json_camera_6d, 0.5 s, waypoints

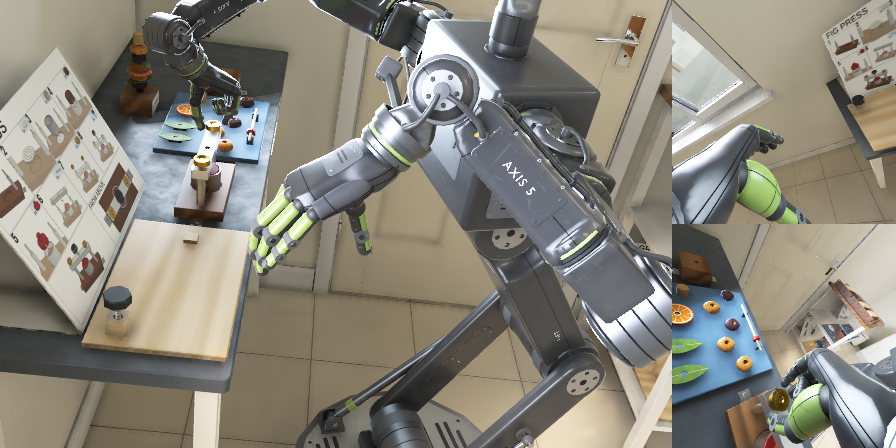R -236 -198 1462, -13 81 57, 79 -26 55, 21, tips 16 21 124, 15 73 125, 6 43 73, -10 41 65, -22 39 59. L -25 26 817, -13 82 56, 96 -5 28, 96, tips 15 12 123, 21 -106 124, 4 -106 125, -13 -107 122, -28 -104 102. Base. Camera 806, 13 -82 -56
{"right": {"position": [-0.236, -0.198, 1.462], "rotation": [-0.598, -0.521, 0.609, 0.791, -0.262, 0.553], "gripper": 0.021, "thumb": [0.016, 0.021, 0.124], "index": [0.015, 0.073, 0.125], "middle": [0.006, 0.043, 0.073], "ring": [-0.010, 0.041, 0.065], "little": [-0.022, 0.039, 0.059]}, "left": {"position": [-0.025, 0.026, 0.817], "rotation": [-0.258, -0.575, 0.777, 0.958, -0.045, 0.284], "gripper": 0.096, "thumb": [0.015, 0.012, 0.123], "index": [0.021, -0.106, 0.124], "middle": [0.004, -0.106, 0.125], "ring": [-0.013, -0.107, 0.122], "little": [-0.028, -0.104, 0.102]}, "base": [0.000, 0.000, 0.000]}

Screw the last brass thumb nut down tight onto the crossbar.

{"right": {"position": [-0.236, -0.199, 1.463], "rotation": [-0.977, -0.011, -0.212, -0.166, -0.581, 0.797], "gripper": 0.022, "thumb": [0.016, 0.022, 0.124], "index": [0.015, 0.072, 0.125], "middle": [0.006, 0.043, 0.074], "ring": [-0.010, 0.041, 0.066], "little": [-0.021, 0.039, 0.059]}, "left": {"position": [-0.025, 0.027, 0.817], "rotation": [-0.258, -0.576, 0.776, 0.958, -0.045, 0.284], "gripper": 0.096, "thumb": [0.015, 0.012, 0.123], "index": [0.021, -0.106, 0.124], "middle": [0.004, -0.106, 0.125], "ring": [-0.013, -0.107, 0.122], "little": [-0.028, -0.104, 0.102]}, "base": [0.000, 0.000, 0.000]}
